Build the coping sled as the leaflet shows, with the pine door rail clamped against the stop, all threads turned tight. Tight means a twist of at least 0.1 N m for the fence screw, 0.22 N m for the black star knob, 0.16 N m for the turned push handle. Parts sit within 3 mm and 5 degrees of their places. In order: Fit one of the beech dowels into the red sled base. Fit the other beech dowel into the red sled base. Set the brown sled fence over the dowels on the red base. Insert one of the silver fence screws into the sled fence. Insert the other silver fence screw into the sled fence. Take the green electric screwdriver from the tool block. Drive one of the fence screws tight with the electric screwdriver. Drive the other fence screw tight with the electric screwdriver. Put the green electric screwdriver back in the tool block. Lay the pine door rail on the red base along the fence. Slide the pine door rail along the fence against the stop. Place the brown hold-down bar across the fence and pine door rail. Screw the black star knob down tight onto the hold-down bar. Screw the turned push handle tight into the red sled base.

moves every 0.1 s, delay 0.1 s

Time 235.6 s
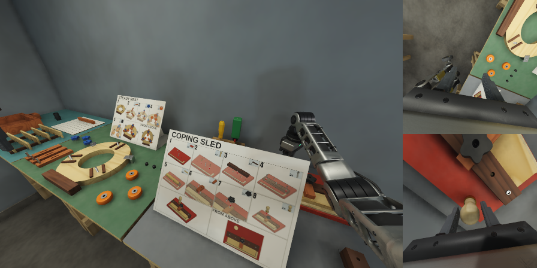C528 R596607369501600500421500438048e586573300 L391545302500600500522500597058e378509234 E483529

R500500500500447500500
R500500500499447500500
R500500500499446500500
R500500500500446501500e510492497
R500500500500447501500
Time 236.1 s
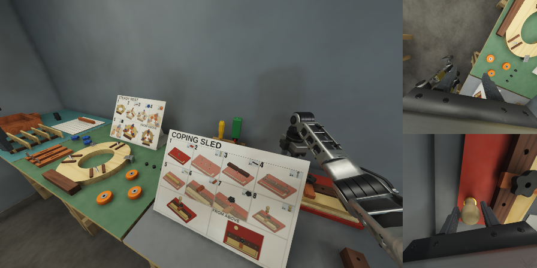C528 R596607369500600500508500400048e590570299 L391545302500600500522500597058e378509234 E483529

R500499500500447500500
R500500500500447500500
R500500500500447500500
R500500500500447500500
R500500500499447500500
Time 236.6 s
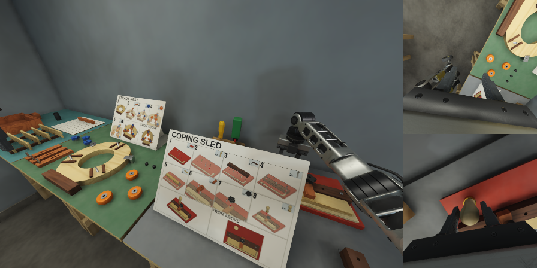C528 R596607369500600500588500452048e594567298 L391545302500600500522500597058e378509234 E483529

R500500500499447500500
R500500500500446500500
R500500500500446500500
R500500500500447500500
R500500500500447500500
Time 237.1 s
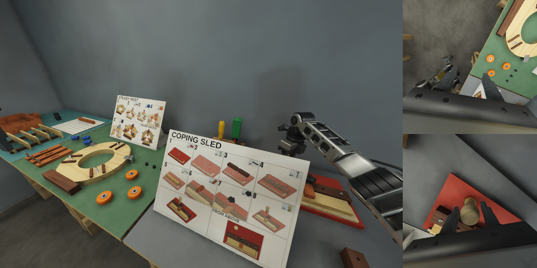C528 R596607369500600500588500547048e596564298 L391545302500600500522500597058e378509234 E483529

R500500500500447500500
R500500500500447500500
R500500500499447500500
R500500500499446500500
R500500500500446500500
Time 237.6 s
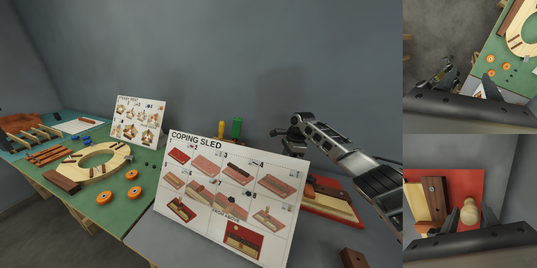C528 R596607369500600500509500600048e598562298 L391545302500600500522500597058e378509234 E483529

R500499500500447500500
R500499500500447500500
R500500500500450500500
R500501500500469500500
R500500500500489500500
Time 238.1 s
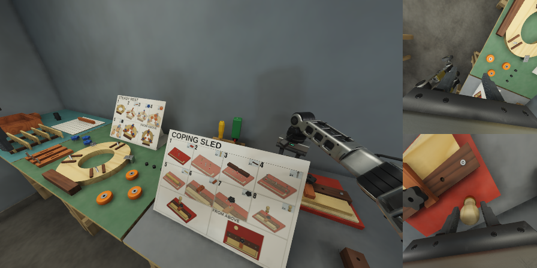C528 R596607369501600500425500566048e599560297 L391545302500600500522500597058e378509234 E483529

hold
hold
R500500500500522500460
R500500500500544500460
R500500500500553500490e499501500
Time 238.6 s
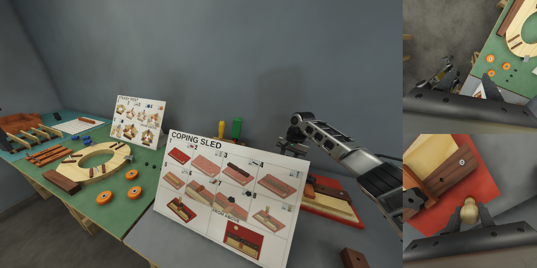C528 R596607369501600500438500579036e599560297 L391545302500600500522500597058e378509234 E483529

R500500500500553500490
R500500500501553500490
R500500500501554500500
R500500501501554500500
R500500501501553500500
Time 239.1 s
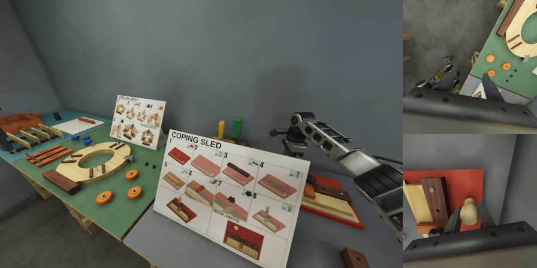C528 R596607369500600499532500595036e598562297 L391545302500600500522500597058e378509234 E483529

R500500501501553500500
R500500500501554500500
R500500500501554499500
R500500500500553499500
R500500500500553499500
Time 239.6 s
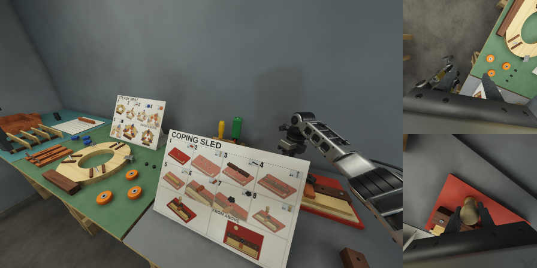C528 R596607369500600500597500525036e596564298 L391545302500600500522500597058e378509234 E483529

R500500500500553499500e498503500
R500500500500553499500
R500500500500554499500
R500500500500554499500
R500500500500553499500
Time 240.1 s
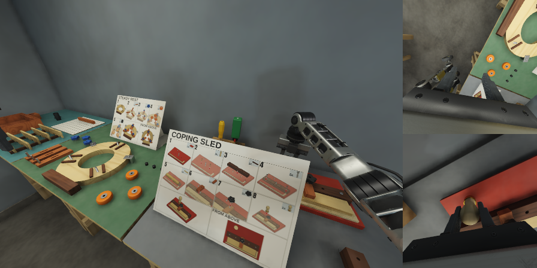C528 R596607369500600500574500433036e594567298 L391545302500600500522500597058e378509234 E483529

R500500500500553499500
R500500500500553500500
R500499500500553500500
R500499500500554500500
R500499500500554500500
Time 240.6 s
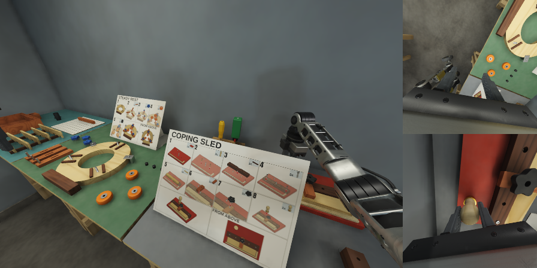C528 R596607369500600500486500401036e591570299 L391545302500600500522500597058e378509234 E483529

R500499500500553500500e494503502
R500499500500553500500
R500499500500550500512
R500500500500532500500
R500500500500508500500
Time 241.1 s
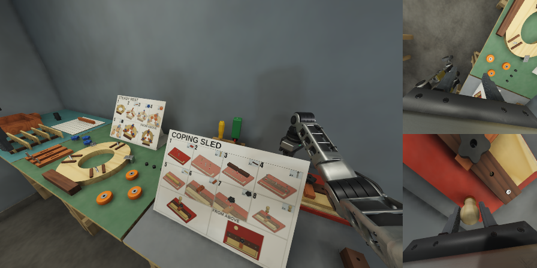C528 R596607369500600500412500453048e587573300 L391545302500600500522500597058e378509234 E483529

R500501500500479500500
R500501500500458500500
R500501500500448500500
R500500500500447500500
R500500500500447500500
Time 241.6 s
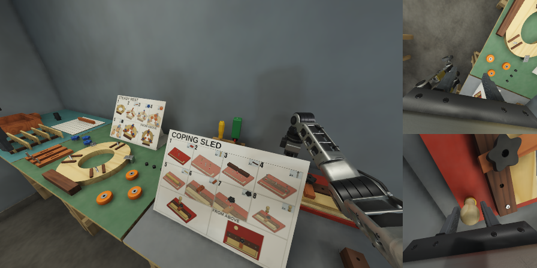C528 R596608369500600500451500413048e589572300 L391545302500600500522500597058e378509234 E483529

R500500500500447500500
R500500500499446500500
R500499500499446500500
R500500500500447500500
R500500500500447500500
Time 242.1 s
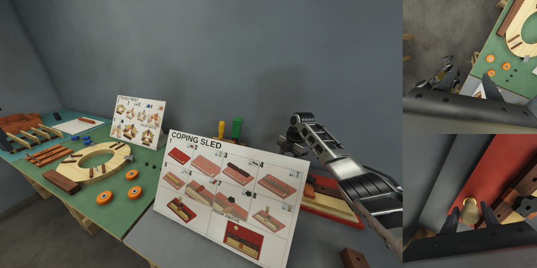C528 R596608369500600500546500411048e592569299 L391545302500600500522500597058e378509234 E483529

R500500500500447500500
R500499501500447501500e507491499
R500500500499447500500
R500500500499447500500
R500500500500447500500
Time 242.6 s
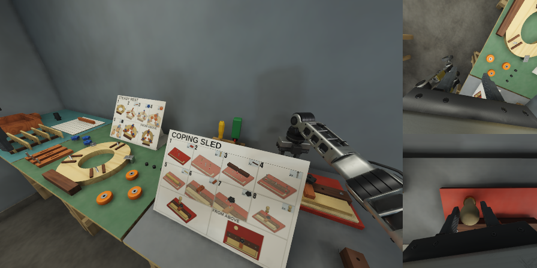C528 R596608369501600500599499490048e596565298 L391545302500600500522500597058e378509234 E483529

R500500500500447500500
R500500499500446500500
R500500500500446500500
R500500500500447500500
R500500500499447500500
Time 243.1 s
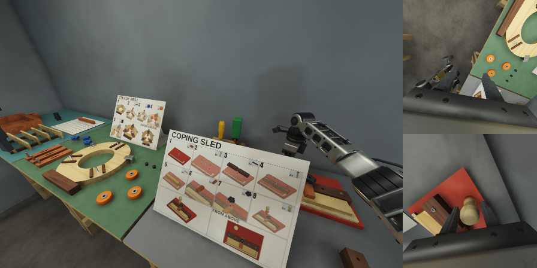C528 R596608369500600500563500578048e597563297 L391545302500600500522500597058e378509234 E483529

R500500500499447500500
R500500500500447500500
R500500500500447500500
R500499501500446500500
R500500500500446500500
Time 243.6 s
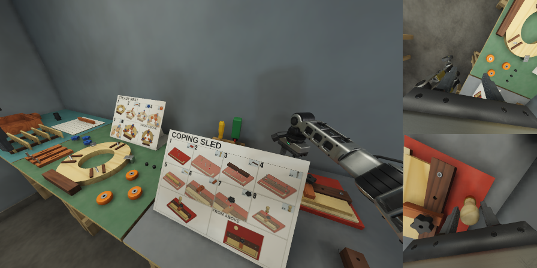C528 R596608369500600500470500595048e598561297 L391545302500600500522500597058e378509234 E483529

R501500500500450500500
R500500500500469500500
R500500500500489500500
hold
hold
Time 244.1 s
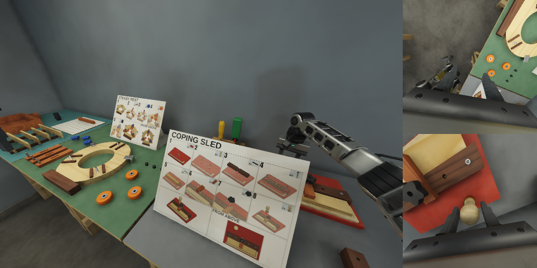C528 R596608369500600500422500563048e599560297 L391545302500600500522500597058e378509234 E483529

R500500500500522500460
R500500500500544500460
R500500500500553500463
R500500500500553500500
R500500500501554500500e500502500
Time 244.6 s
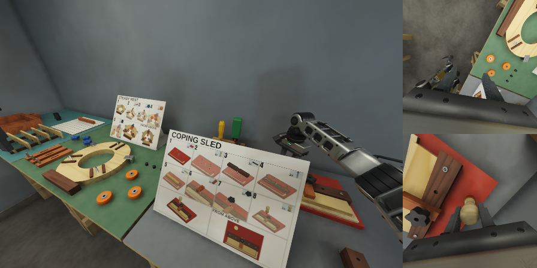C528 R596608369500600500473500596036e598561297 L391545302500600500522500597058e378509234 E483529

R499500500501554500500
R499500501501553500500
R499500501501553500500
R500500501501554500500
R500500501501554500500
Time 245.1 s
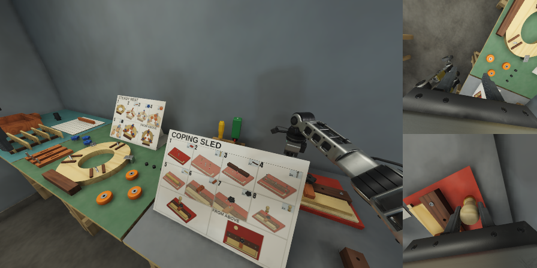C528 R596608369500600499566500575036e597563298 L391545302500600500522500597058e378509234 E483529

R500500501501553499500
R500500501501551499500
R500500501501539499500
R500500501501525499500
R500500501500519499500
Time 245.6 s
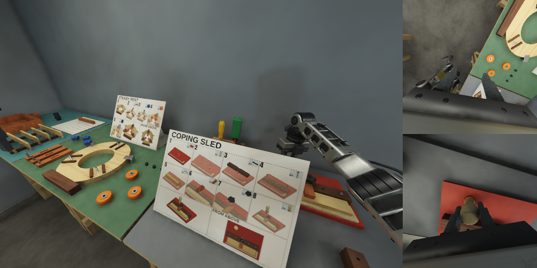C528 R596608369500600500600500501036e596565298 L391545302500600500522500597058e378509234 E483529

R500500501500518499500
R500500501500517499500e501498500
R500500501500519499500
R500500501500532499500
R500500501500546499500
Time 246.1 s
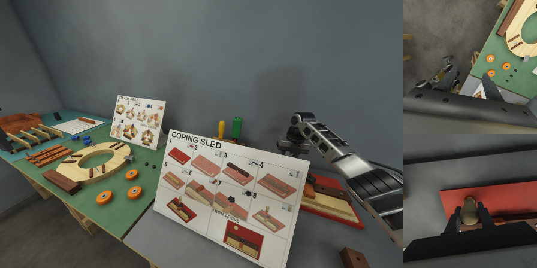C528 R596608369499600500594500465036e595565298 L391545302500600500522500597058e378509234 E483529

R500500501500552499500
R500500501500553499500
R500499501500553499500
R501499501500553499500
R500499500500554499500
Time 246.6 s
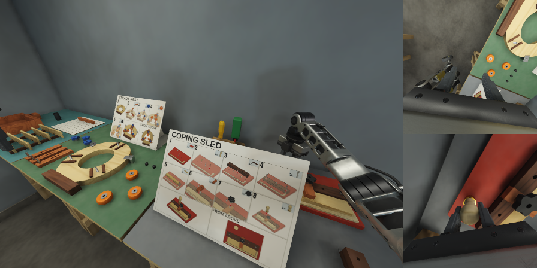C528 R596608369500600500525500403036e593568299 L391545302500600500522500597058e378509234 E483529

R500499500500554500500
R500499500500553500500
R500499500500553500500
R500499500500554500500
R500499500500550500512e494503502
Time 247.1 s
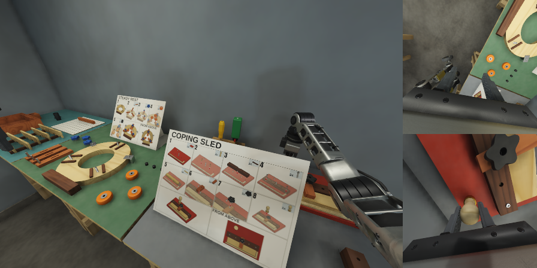C528 R596608369500600500432500426036e589572300 L391545302500600500522500597058e378509234 E483529

R500500500500531500500
R500501500500508500500
R500501500500480500500
R500501500500458500500
R500500500500448500500
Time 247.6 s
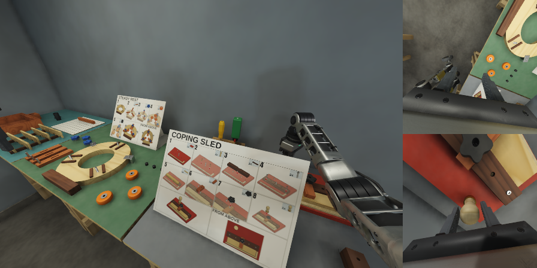C528 R596608369500600500421500438048e587573300 L391545302500600500522500597058e378509234 E483529

R500500500500446500500
R500500500500447500500
R500500500500447500500
R500500500500447500500
R500500500499446500500
